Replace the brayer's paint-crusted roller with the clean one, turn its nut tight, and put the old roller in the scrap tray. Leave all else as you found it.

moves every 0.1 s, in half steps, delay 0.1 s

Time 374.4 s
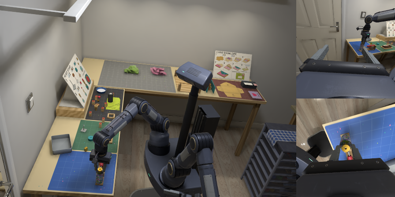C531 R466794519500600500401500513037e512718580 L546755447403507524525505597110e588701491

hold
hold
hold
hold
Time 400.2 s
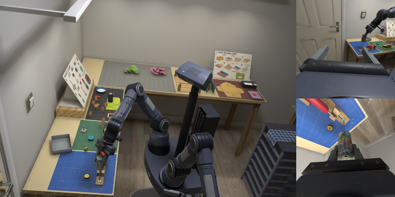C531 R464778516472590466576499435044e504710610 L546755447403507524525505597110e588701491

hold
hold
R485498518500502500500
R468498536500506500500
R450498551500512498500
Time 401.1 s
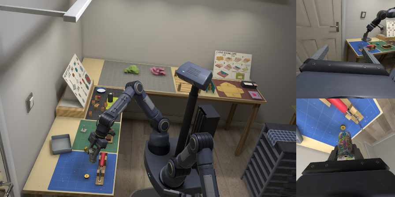C531 R447778532469590469567498426044e502711619 L546755447403507524525505597110e588701491

R424498574502518498500
R422498575500518500500
R424500576500516500500
R424498576500518500500e479520521
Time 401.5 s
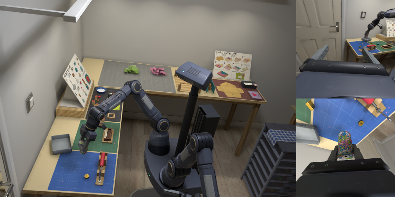C531 R430779548466591474557498418044e499713624 L546756447403507524525505597110e588701491

R426498574500518500500
R426498574500516500500
R426496574500516500500
R424498574502516502500
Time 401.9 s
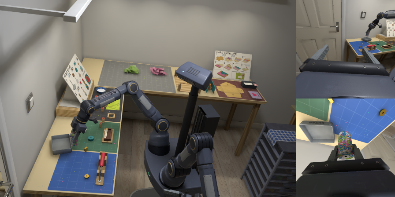C531 R413778565464591479546498411044e494718627 L546755447403507524525505597110e588701491

R424500576502518502500
R426512572500520502500
R431526568500520502500
R448550553500520502500
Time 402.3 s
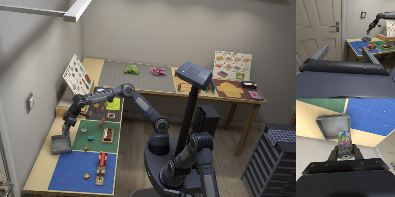C531 R396781581461591485533499406044e487726627 L546755447403507524525505597110e588701491

R466568535500518502500
R485562518500514502500
R497542506500510502500
R504522501
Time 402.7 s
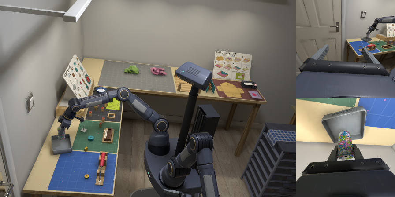C531 R389794587458590490522499402044e484730627 L546755447403507524525505597110e588701491

hold
R502498502
hold
hold
hold
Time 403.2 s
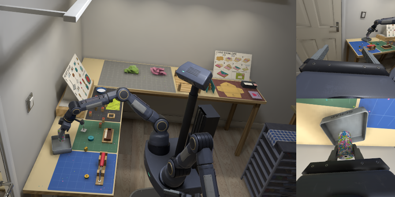C531 R390796587458590490520499402044e484730627 L546755447403507524525505597110e588701491

R502520500
R502542500
R502548502
R502542502
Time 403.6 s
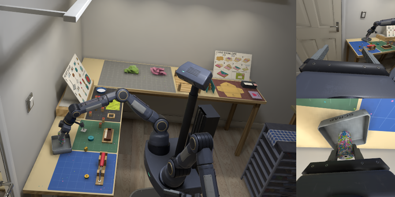C531 R390803587458590490520499402044e483732627 L546755447403507524525505597110e588701491

R502534502e491516507
R502522502500500500520
R502510502
hold
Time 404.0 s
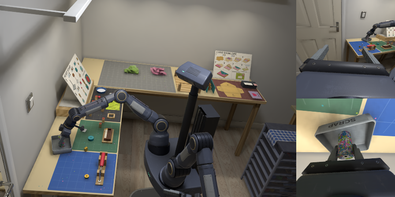C531 R390809587458590490520499402044e481734628 L546755447403507524525505597110e588701491

hold
hold
hold
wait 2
R512476504
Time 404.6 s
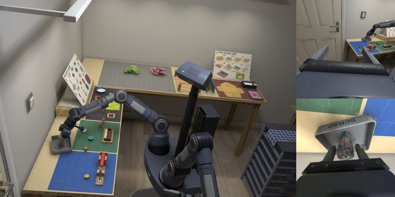C531 R390809587458590490520499402064e481734628 L546755447403507524525505597110e588701491

R525450508
R536426514
R543420523500502500516
R547436548498508498500
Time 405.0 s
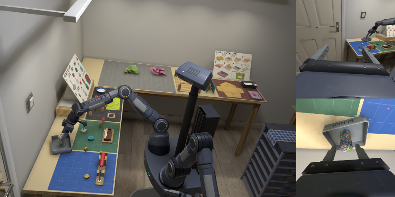C531 R395797589458590490520499402064e486728630 L546755447403507524525505597110e588701491

R549464576499516496500
R548484596501520496500
R544496600501520496500
R543502602499522496500
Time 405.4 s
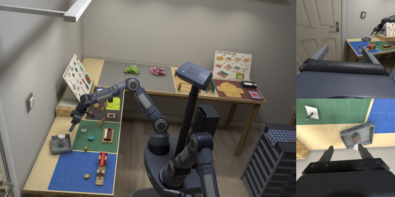C531 R407790609459591496506498400080e501715641 L546755447403507524525505597110e588701491

R544502600499522496500
R543502604501522496500
R543502602501522496500
R543502602501522496500
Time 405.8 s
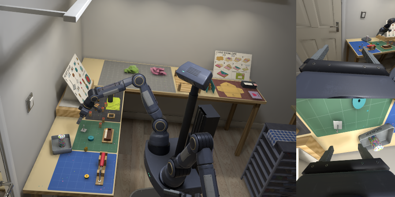C531 R416791631461592502489498401080e511710648 L546755447403507524525505597110e588701491

R543502602500522498500
R543502602502522498500
R543500602502522498500
R543500602500522498500
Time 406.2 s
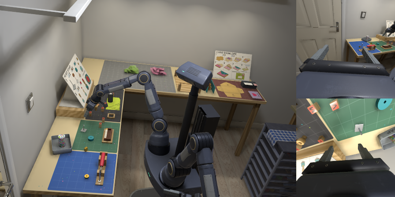C531 R425792651463593509475499403080e517708651 L546755447403507524525505597110e588701491

R544502600500520500500
R545502602502522500500
R544500600502522500500
R543502602502522500500
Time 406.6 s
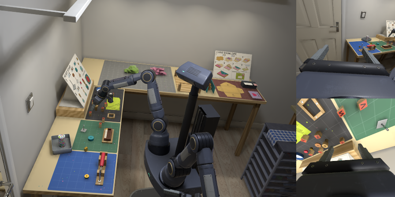C531 R434792673465592515459499409080e525706654 L546755447403507524525505597110e588701491

R543502602502522500500
R544500600502522500500
R544500600502522500500e511504518
R542502599502520502500
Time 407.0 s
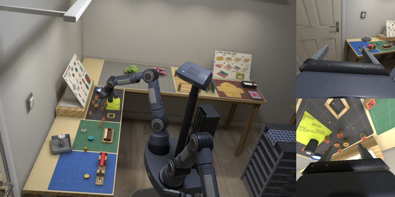C531 R445792697468592522443500418080e529705658 L546755447403507524525505597110e588701491

R543502602502522502500
R542500597504522503500
R542500597504520503500
R534500580502516502500
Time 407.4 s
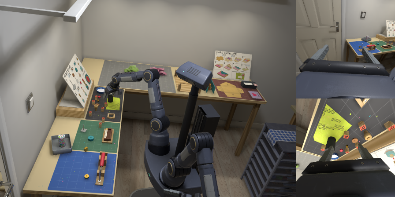C531 R454793719471591529430500428080e529707661 L546755447403507524525505597110e588701491

R531502565502514502500
R519500545502510502500
R512498528502506502500
hold
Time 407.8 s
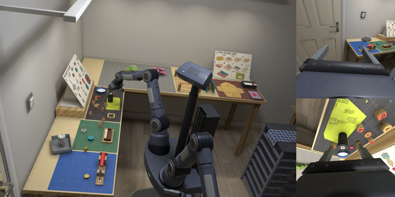C531 R458793730472591531425500434080e529709663 L546755447403507524525505597110e588701491

R504500503
hold
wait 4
R498500498
R499500496
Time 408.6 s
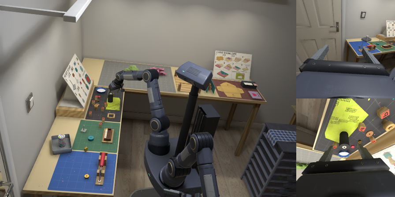C531 R459793730471590532425500434080e529709664 L546755447403507524525505597110e588701491

hold
R502498500
hold
R500498500500502500500
R497500504500510500500
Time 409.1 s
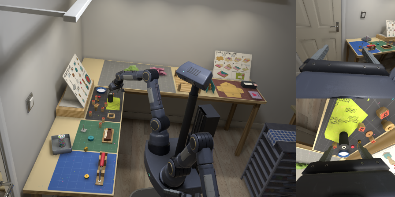C531 R459793730472590532424500435080e528709664 L546755447403507524525505597110e588701491

R497504510500518500500
R496506514500526500500
R493508517500530500488
R491518521502526500500
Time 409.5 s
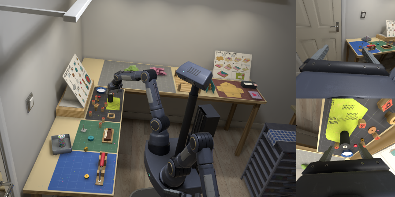C531 R457795733478591536414500450080e524711664 L546755447403507524525505597110e588701491

R489530523502516500500
R486546524
R488554526500502500500
R490552523
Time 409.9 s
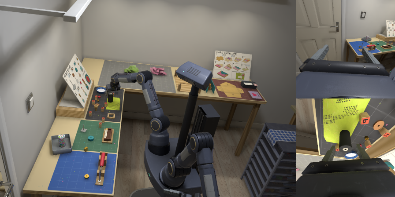C531 R455803738481590539410500456068e519715666 L546755447403507524525505597110e588701491

R493540517
R497520510
hold
hold
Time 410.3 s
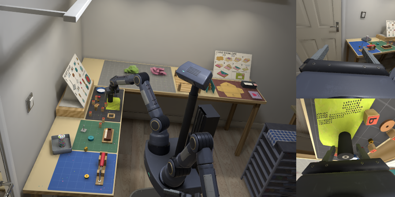C531 R453810741481590539410500456068e514721670 L546755447403507524525505597110e588701491

R502498498500500500460
R502498500500500500460
R502498500500500500460
hold
R502500498500500500460
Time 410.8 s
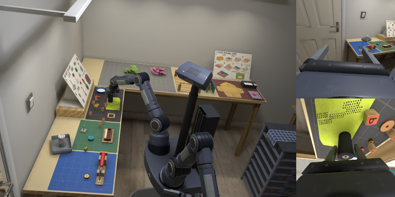C531 R453810741481590539410500456044e514721670 L546755447403507524525505597110e588701491

R500500498500500500460
R500500500500500500490
R500500500500500500490
R500500500500500500490
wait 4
R500474498498494500500
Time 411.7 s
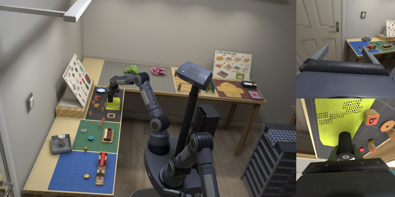C531 R453810741482590539410500456043e514721670 L546755447403507524525505597110e588701491

R500446498498488498500
R502420500499484496500
R503404496497480493500
R502398486495476493500
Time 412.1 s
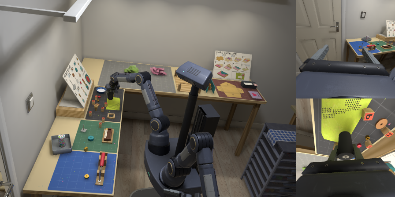C531 R453800741480591536414502449043e518718669 L546755447403507524525505597110e588701491

R502400472495474493500
R504410448495470491500
R506428422495468491500
R506454408495472493500
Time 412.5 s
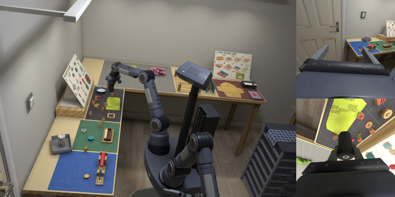C531 R453777732479594528428504430043e526710664 L546755447403507524524505597110e588701491

R505476398495474495500
R508492392497474495500
R508498390497476495500
R506498392494476497500
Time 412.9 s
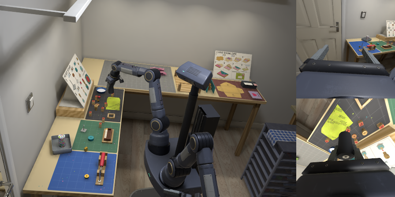C531 R455772709478595521444505417043e535703656 L546755447403507524524505597110e588701491

R506500390494476497500
R508500390496476497500
R508500394496476497500
R506500390496476497500
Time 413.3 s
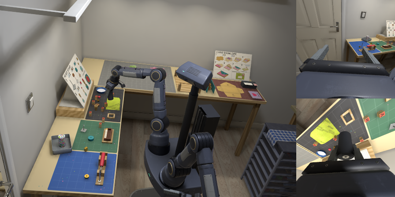C531 R456772688476596515458504409043e541700652 L546755447403507524524505597110e588701491

R506498390496476497500
R508498392496476497500
R508500394496476499500
R506498394496478499500
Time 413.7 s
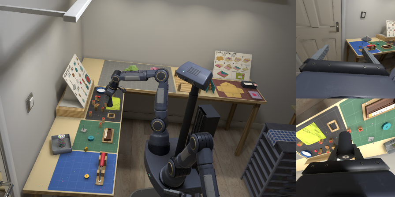C531 R457772660476597508478502402043e548698649 L546755447403507524524505597110e588701491

R506498392496476499500
R506500392496476499500
R508500394496476501500
R508498392496476501500
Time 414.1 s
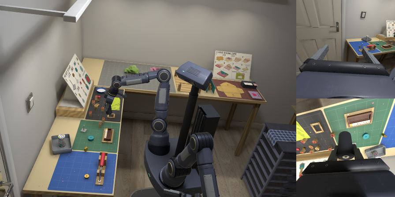C531 R458772636475597501496500400043e548698650 L546755447403507524524505597110e588701491

R506498390496476501500
R506500394496476501500
R506498394496476501500
R508498390495476503500
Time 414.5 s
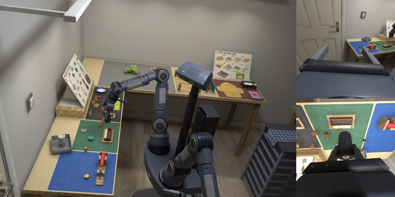C531 R459773615474597495512498401043e544699650 L546755447403507524524505597110e588701491

R508498390497476504500e452510499
R506498394497476504500
R506498394495476503500
R508498390495474505500
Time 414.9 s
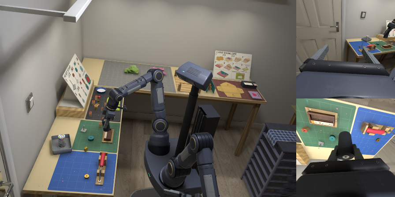C531 R461772591474596489530497405043e533701649 L546755447403507524524505597110e588701491

R508498392497476506500
R506498392497476506500
R506498394497476506500
R508498392497476506500
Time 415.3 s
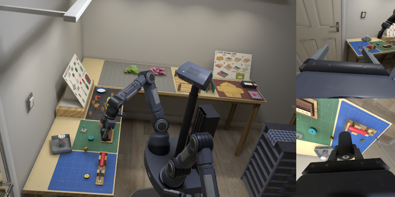C531 R462772567473595482547496412043e519704642 L546755447403507524524505597110e588701491

R508498396497478506500
R508496394495478507500
R508496394495476507500e453524436
R507498400497478508500
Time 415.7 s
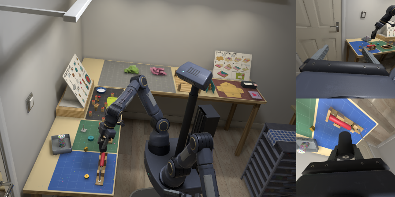C531 R463772539473593474564497423043e505709626 L546755447403507524524505597110e588701491

R506498406497480508500
R507496426497484506500
R506496448497488504500
R502498470497492504500
